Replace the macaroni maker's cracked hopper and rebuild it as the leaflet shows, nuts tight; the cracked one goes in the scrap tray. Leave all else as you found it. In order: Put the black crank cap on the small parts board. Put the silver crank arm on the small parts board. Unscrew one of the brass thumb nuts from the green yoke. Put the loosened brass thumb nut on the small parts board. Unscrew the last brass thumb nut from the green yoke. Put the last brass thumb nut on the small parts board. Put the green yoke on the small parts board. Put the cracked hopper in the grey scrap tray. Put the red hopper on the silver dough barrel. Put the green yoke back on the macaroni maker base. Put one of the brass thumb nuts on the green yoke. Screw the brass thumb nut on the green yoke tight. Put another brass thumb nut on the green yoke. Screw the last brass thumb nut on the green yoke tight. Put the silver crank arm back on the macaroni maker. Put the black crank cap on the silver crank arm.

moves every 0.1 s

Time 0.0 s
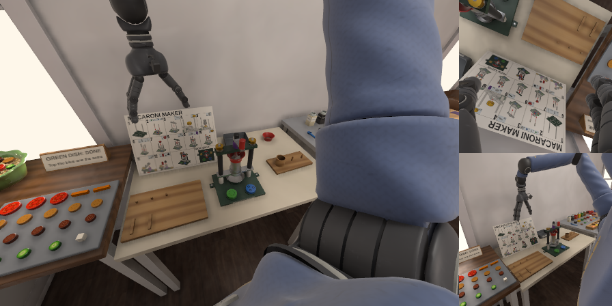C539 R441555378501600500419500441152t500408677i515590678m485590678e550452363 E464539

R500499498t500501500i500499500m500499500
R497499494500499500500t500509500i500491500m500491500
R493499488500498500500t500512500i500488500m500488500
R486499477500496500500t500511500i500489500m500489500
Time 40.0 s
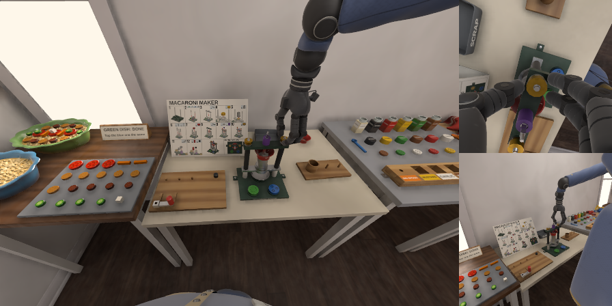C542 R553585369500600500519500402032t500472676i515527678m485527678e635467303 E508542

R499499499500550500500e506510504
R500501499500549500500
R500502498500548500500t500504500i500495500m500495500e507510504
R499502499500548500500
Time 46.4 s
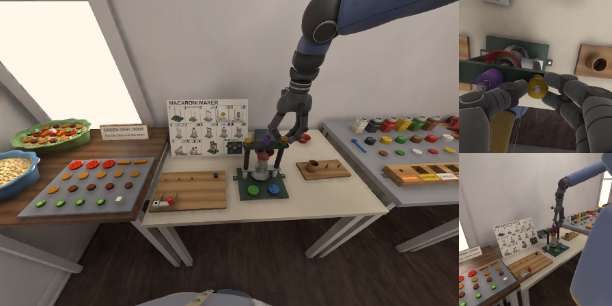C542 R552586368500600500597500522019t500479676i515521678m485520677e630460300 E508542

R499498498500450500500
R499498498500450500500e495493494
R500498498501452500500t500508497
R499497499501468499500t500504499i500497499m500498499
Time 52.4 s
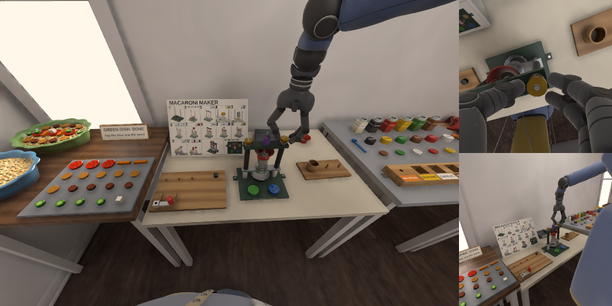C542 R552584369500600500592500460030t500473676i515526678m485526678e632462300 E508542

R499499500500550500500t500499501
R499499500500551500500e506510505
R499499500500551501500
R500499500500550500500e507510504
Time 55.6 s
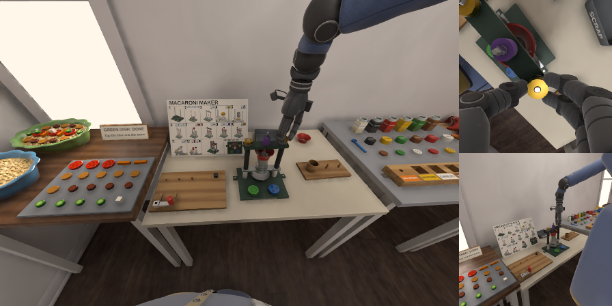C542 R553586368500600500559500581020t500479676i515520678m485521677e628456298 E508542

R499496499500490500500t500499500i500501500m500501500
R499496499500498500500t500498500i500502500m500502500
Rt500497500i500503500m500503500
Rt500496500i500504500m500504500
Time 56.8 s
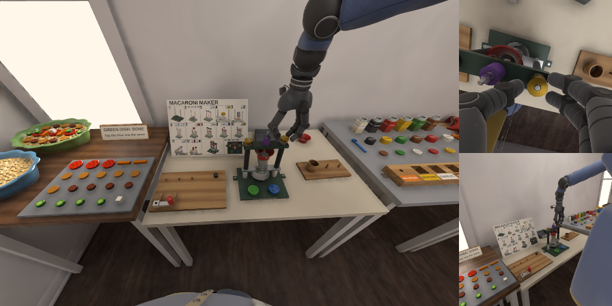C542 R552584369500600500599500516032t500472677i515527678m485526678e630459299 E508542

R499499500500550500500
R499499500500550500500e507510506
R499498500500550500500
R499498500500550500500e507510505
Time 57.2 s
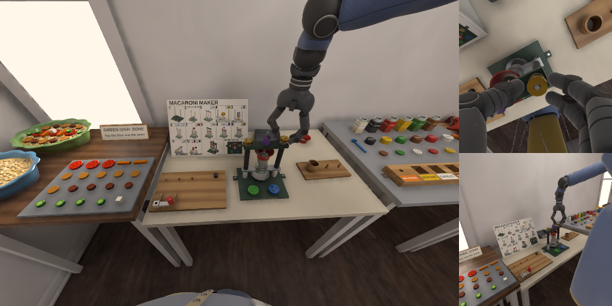C542 R552584369500600500584500445032t500472677i515527678m485526678e633463301 E508542

R499499500500551501500
R499499500500550501500e507510504
R500499500500550500500
R500499500500550500500e505509505
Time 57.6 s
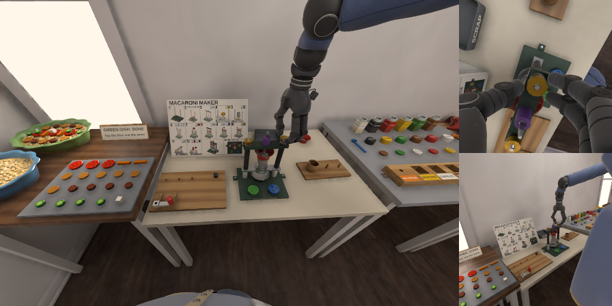C542 R553584369500600500524500403032t500472677i515527678m485526678e635467303 E508542

R500500499499550500500
R500500499499549500500e506510504
R499501499500548500500t500505500i500495500m500496501
R500502498500548500500e506510504
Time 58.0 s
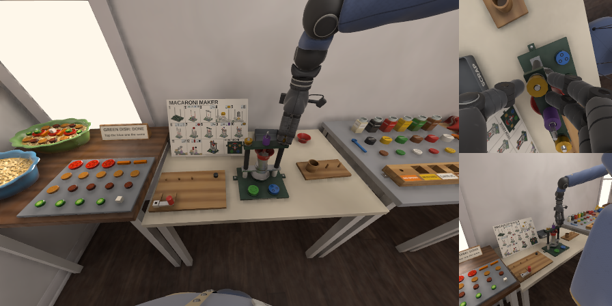C542 R553585369500600500454500411029t500474677i515525678m485525678e637470304 E508542

R500501498500547500500t500505500i500495500m500496500
R499500499500534500500t500505500i500495500m500494500
Rt500503499i500498499m500498499
R498499499500489500500t500507497i500495498m500495498e500499499
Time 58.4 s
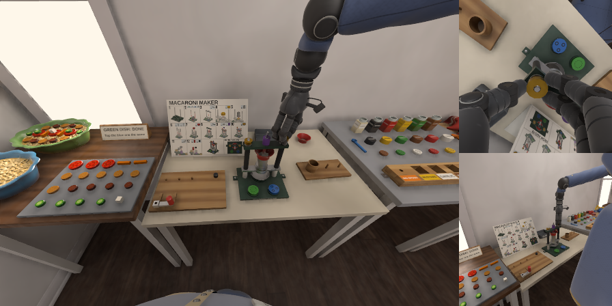C542 R553585369500600500425500434022t500477677i515522678m485521678e639473306 E508542

R498498499500467500500t500510496i500493497m500494497
R498498500500455500500t500511496i500492497m500493498e497493497
R498497500500452500500t500511496
R497496499501451499500
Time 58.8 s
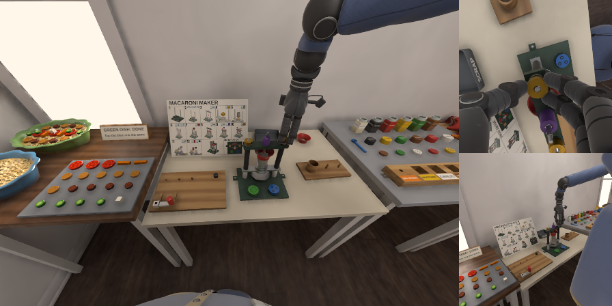C542 R553585369500600499479499402020t500478676i515521677m485520678e637470304 E508542

R497497499501451499500e496493496
R497496499501452500500
R497496498500452500500e496492495
R498497498500451500500e495491496
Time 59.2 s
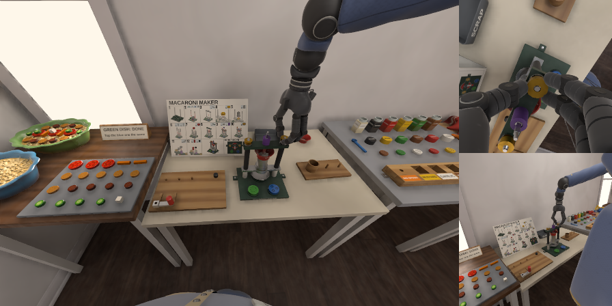C542 R552585369500600500549500413019t500479676i515521677m485520678e635467303 E508542

R498497498500450500500
R498497498501450500500
R498497498501450500500e495492495
R499497498501450499500
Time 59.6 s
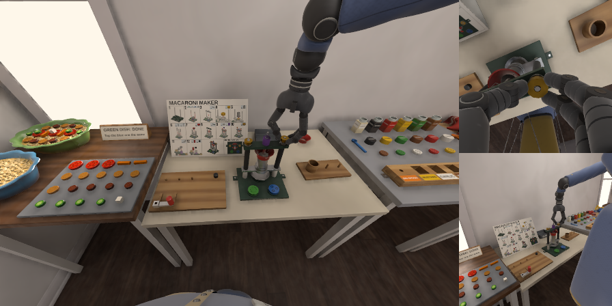C542 R552585369500600500595500469019t500479676i515521677m485520678e633463301 E508542

R499497498501450499500
R499497498500449500500e496493495
R499497498500449500500
R499497498500450500500
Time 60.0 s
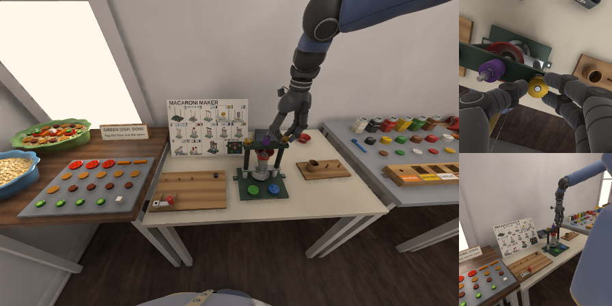C542 R552585368500600500591500542019t500479676i515521677m485520678e630459299 E508542

R499497498500451500500e495492495
R499497499500454499500
R499497499501470499500
R499499499500488500500
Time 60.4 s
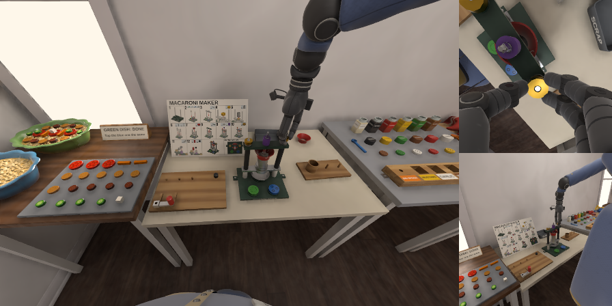C542 R553585368500600500556500583019t500479676i515521677m485520678e627455297 E508542

hold
Rt500505498i500495499m500495498
R499498499
R499493499
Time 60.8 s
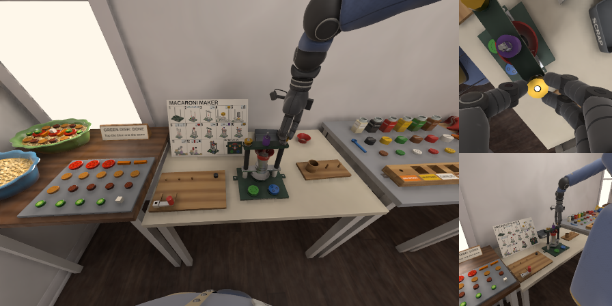C542 R553584368500600499556500583020t500478676i515521678m485520678e628456297 E508542

R498488499501501500500
R498479498501504500500
R498472497500508500500
R493468491500516500500e497489486
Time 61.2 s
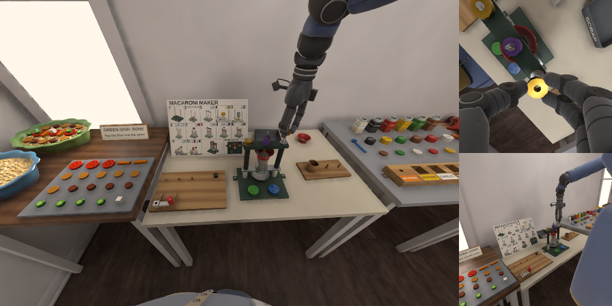C542 R552575367500600500563500578020t500478676i515521678m485520678e628453293 E508542

R486469484500524500500t500507498e498491488
R476480474499530500500t500508497i500494498m500494498e509510504
R469494467499533500500t500509497i500493498m500493498e515525520
R466508467499534500500e509525526
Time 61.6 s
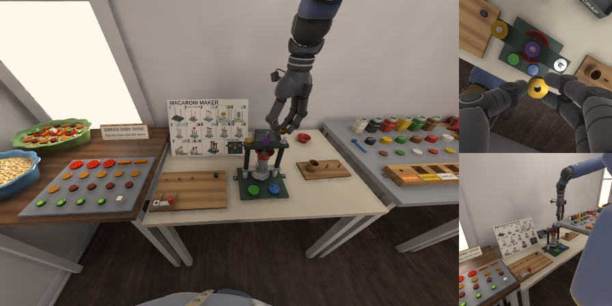C542 R542569357500600501591500543019t500479676i515521678m485520678e630455294 E508542

R464515470499534500500t500509497e497516525
R462521472499534500500e489511525
R461524476499534501500e485511527
R462527481500534501500e481512530
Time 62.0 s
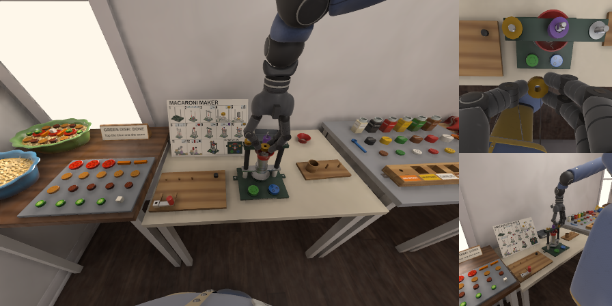C542 R526579346501600500600499493019t500479676i515521678m485520678e625460305 E508542

R462530486500535501500e477515534
R461533489499537501500e472518537
R459536493499538501500e468520540
R458538497500539501500e464523541
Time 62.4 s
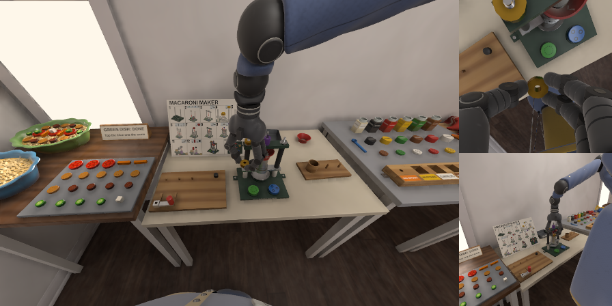C542 R510594342501600500582499442019t500479676i515521678m485520678e611466320 E508542

R457540500500540501500e462527542
R458542503500542501500e460532541
R460545506500543501500e460536540
R462547508501543501500e461540538
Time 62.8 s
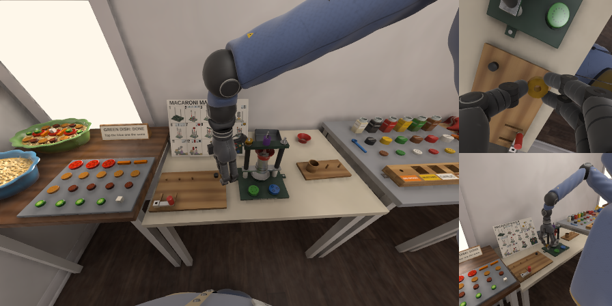C542 R493613344500600499533499406019t500479676i515521678m485520678e593478338 E508542

R466547508501541500500e465542535
R474546507500538500500e473542529
R483540505501531501500e483535521
R492529503501519501500
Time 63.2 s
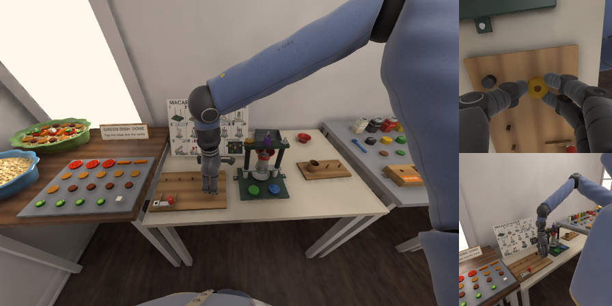C542 R483631347500600499483500401019t500479676i515521678m485520678e580494350 E508542

R498519501501509500500
R500513499
R499509499t500505498i500495498m500496498
Rt500501500i500499500m500499500
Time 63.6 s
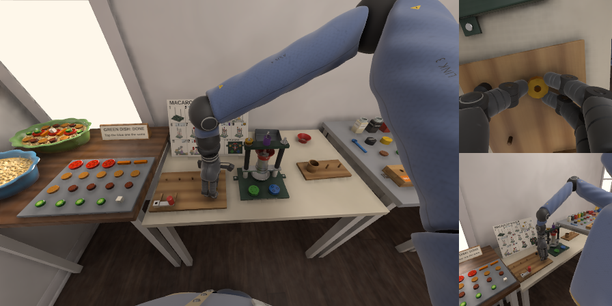C542 R483637347500600500479500402019t500478676i515521677m485520677e578499353 E508542

Rt500499500i500501500m500501500
R500500500t500498500i500503500m500503500
Rt500497500i500504500m500504500
Rt500494500i500507500m500507500
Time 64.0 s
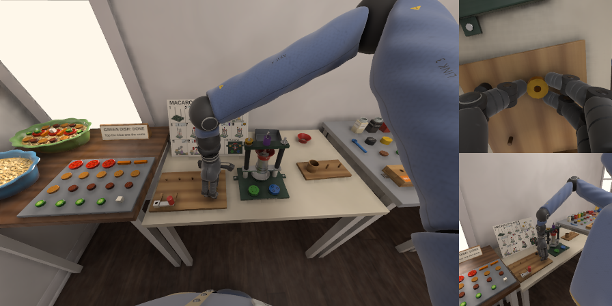C542 R483637347500600500479500402024t500476676i515523677m485523677e578500353 E508542

Rt500492500i500508500m500508500
Rt500491501i500508501m500508501
Rt500493501i500506501m500507501
Rt500495501i500505501
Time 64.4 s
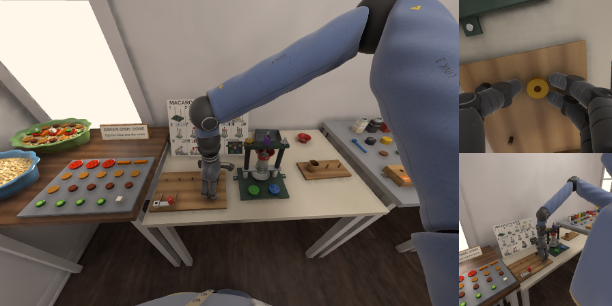C542 R483637347500600500479500402039t500468676i515529678m485529678e578499353 E508542

Rt500498501i500503501
Rt500504499i500498500m500498500
Rt500509498i500494499m500493499
Rt500513496i500491498m500490498
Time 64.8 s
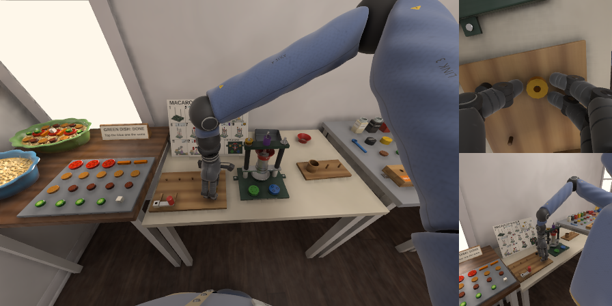C542 R483637347500600500479500402032t500473675i515528677m485527678e578499353 E508542

Rt500499500i500500501m500500501
Rt500495502i500503501m500504501
Rt500492503
Rt500497501i500505501m500505501
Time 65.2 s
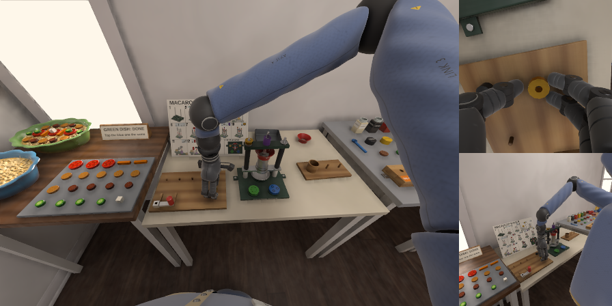C542 R483637347500600500479500402034t500471676i515527678m485527678e578500353 E508542

R499494499i500504501m500504501
R499486499t500498500i500504501m500504501
R499473499500508500500t500499500i500501500m500501500
R499461499500520500500i500499500m500499500e512480489
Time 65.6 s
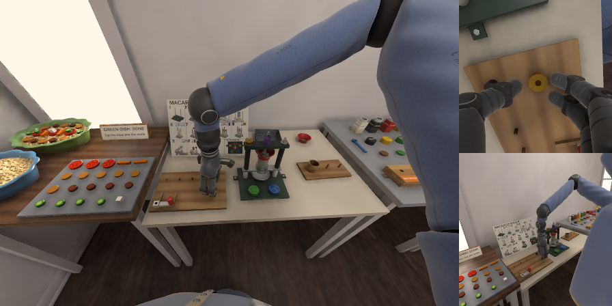C542 R483629347500600500471500404039t500469676i515530678m485531678e580496351 E508542

R500453499500532500500e515477487
R502449499500540500500e517477485
R504447499499544500500e518478484
R506447498499545500500e519478483
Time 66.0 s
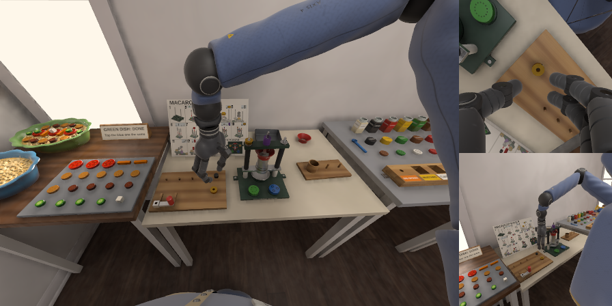C542 R485607347500600500422500437037t500469676i515529678m485529678e587486345 E508542

R509448498499546500500e521479482
R512449499499546500500e522480481
R517450499499545499500
R522452500499545499500
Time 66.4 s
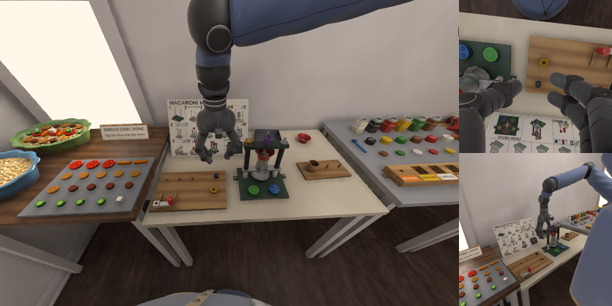C542 R491586347500600500400500500037t500469676i515529678m485529678e596476336 E508542

R528457503500545500500
R534463507500545500500e535491477
R537471515499545499500e531480469
R538481524499545499500e521466460
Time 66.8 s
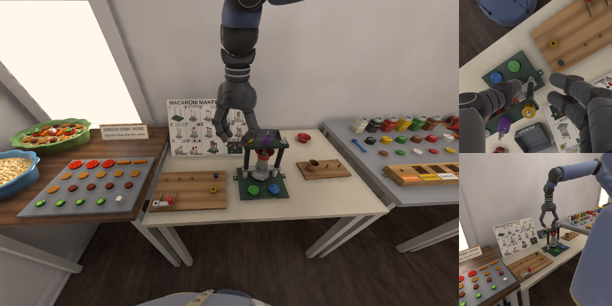C542 R506571352500600500422500562037t500469676i515529678m485529678e610470325 E508542

R533493531500545500500e513468464
R528506535500544500500e510491486
R520518531500538500500e509513507
R511527521500530500500e507521515
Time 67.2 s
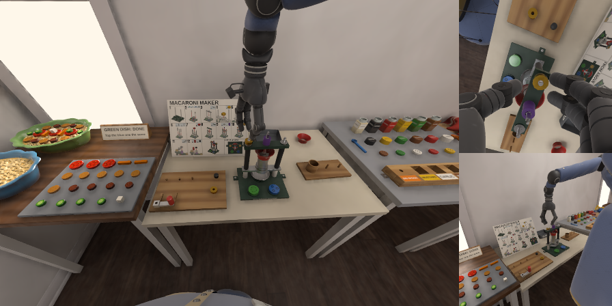C542 R518576365499600499471501596037t500469676i515529678m485529678e615465318 E508542

R504527509501520499500
R500523500i500499500m500498500
R498517497t500509500i500490500m500494500
R498513498t500511500i500493500
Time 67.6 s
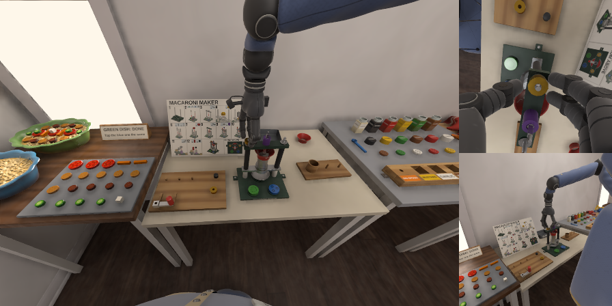C542 R518585366500600500483500598030t500473677i515525678m485526678e615471323 E508542

R499508500t500506500m500494500
R499503500500500500500t500505500i500500499m500494500
Rt500501499i500498499m500499499
Rt500511496i500491497m500493497
Rt500518493i500485495m500488495
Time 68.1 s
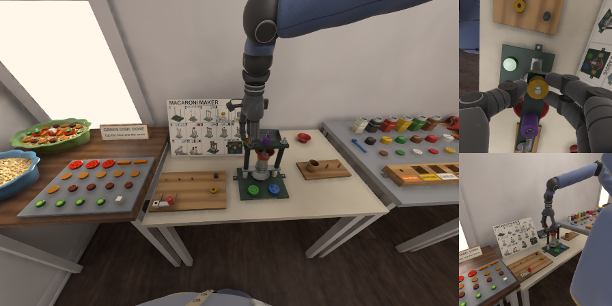C542 R518587366500600500483500598022t500478676i515522678m485522678e615472324 E508542

R499499499500488500500
R500498500500468500500i500487496m500488496e500494496
R500498501500455500500t500517493i500487496m500487496
R500498501501452500500e497491494
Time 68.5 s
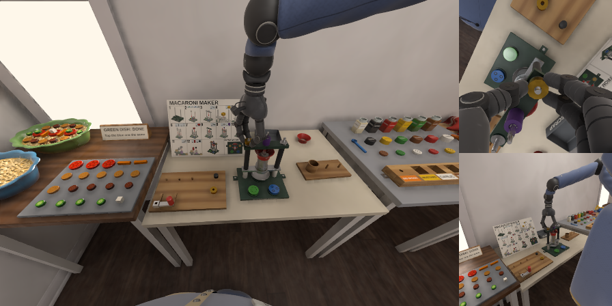C542 R519587366500600499439500579019t500479676i515520677m485521677e615470323 E508542

R499498501501451500500t500520491i500485495m500486495
R499498501501451500500t500523490i500483494m500485494e496492494
R499498501500451499500
R499498501500451499500e495491495
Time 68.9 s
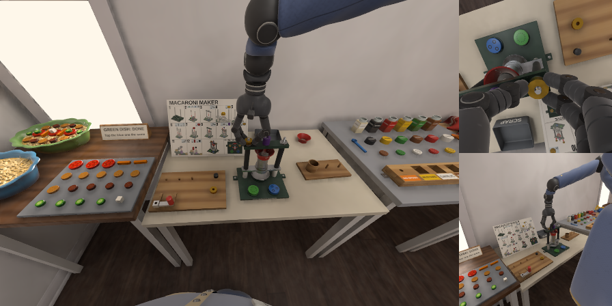C542 R519587367500600500402500519018t500480676i515520677m485520677e613466320 E508542

R498498501501451500500t500522490
R498498500501451500500e496491494
R498498500501451500500
R497498500500452500500e493490494
